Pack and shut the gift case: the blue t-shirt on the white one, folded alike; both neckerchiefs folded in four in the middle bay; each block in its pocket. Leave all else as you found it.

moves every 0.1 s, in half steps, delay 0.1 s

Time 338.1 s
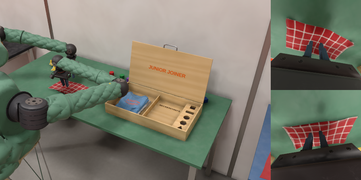C535 R375778673507599514410501543022e477733597 L384778699494599486590500457022e265688699

R488500507502512501500e488504511 L521504490500512500500
L512500493500506500500
R498498499
R501498498
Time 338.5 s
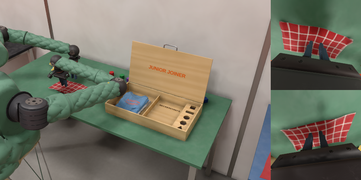C535 R374779674507599514412500547022e475733599 L386779699493599486588500453022e269689699

hold
R501498498501500498526 L499500497500500500526
R503506499 L502508494
R503518499500502500500 L501518491
R504534501 L503534488499502502500e521522504
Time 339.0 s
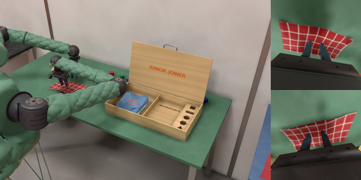C535 R374781674508599514412500547048e475734599 L387781698493599486588500453048e269690699

R503546502503502499500 L503546488499504502500e526528505
R504552501503502499500 L503552492e526532505
R501550498 L499550497e521536504
R499538497 L499536497e519530503
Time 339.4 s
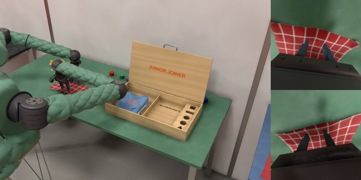C535 R375791675508599514413500548048e475739597 L387791697492599485587500451048e272695700

R498522496 L499520497e518522502
R499508497 L501508498
hold
R501506498
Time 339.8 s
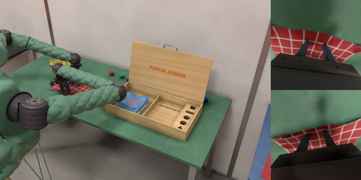C535 R375794675508599515413500548048e475741597 L387794697492599486587500451048e273696700

hold
R501506498500500500497 L499506497500500500497
hold
hold
R501506498500500500497 L501506498500500500497
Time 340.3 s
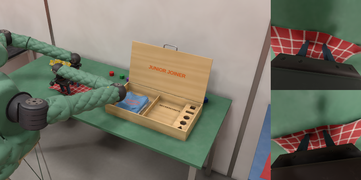C535 R375794675508599515412500548045e475741597 L387794697492599486587500451045e273696700

hold
R501506496500500500497 L499506497500500500497
hold
R501506498500500500497 L499506497500500500497
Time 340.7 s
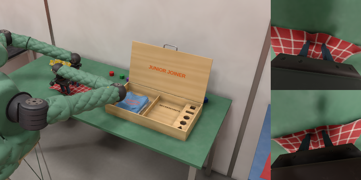C535 R375794675508599515412500548040e475741597 L387794697492599486587500451040e273696700

hold
R499506497498500499497 L499506497499500502497
hold
R502506497500500500497 L499506497500500500497
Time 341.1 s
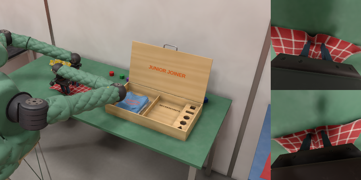C535 R375794675509599515412501548034e474741597 L387794697492599486587500452035e273696700

hold
R502506497500500500497 L499506497500500500497
hold
R501506496500500500497 L499506497500500500497
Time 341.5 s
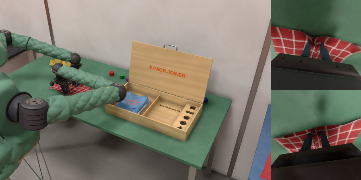C535 R375794675508599515412500548029e475741597 L387794697492599486587500452030e273696700

hold
R499506497498500499497 L499506497500500500497
hold
R499506497500500500497 L499506497500500500497
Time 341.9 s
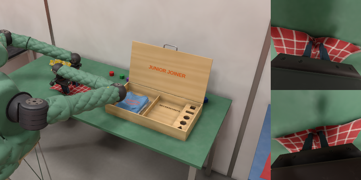C535 R375794675509599515412501548023e474741597 L387794697492599486588500452025e273696700

hold
R502506497500500500497 L499506497500500500497
hold
R501506496500500500497 L499506497499500502497
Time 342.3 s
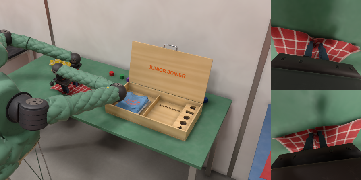C535 R375794675508599515412500548018e475741597 L387794697493599486588500452020e272696700

hold
R501506496499500502497 L501506496500500500497
hold
R499506497498500499497 L498506496500500500497
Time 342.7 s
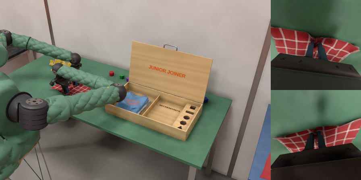C535 R375794675508599515412500548013e475741597 L387794697492599486588500452015e273696700

hold
hold
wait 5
R502498497 L499500497
R502490497 L499492497
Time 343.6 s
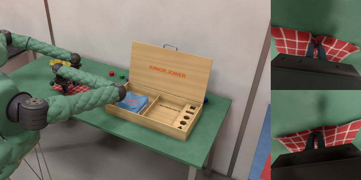C535 R375794675508599514412500548011e474741597 L387794697492599486588500452013e272696700

R501476498 L501478496500500500497
R499462497502500501497 L501464496
R499458494 L499456494e506482499
R499460494500500500497 L499456497
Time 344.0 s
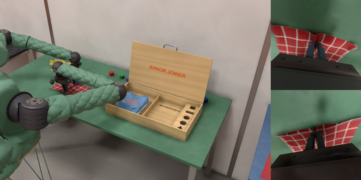C535 R375788675508599515412500548006e475738597 L387788697492599485588500452011e271693700

R499460497 L501458498500500500497
R500462500e501480506 L501464498
R501470498 L501470498
R499480497 L499480497
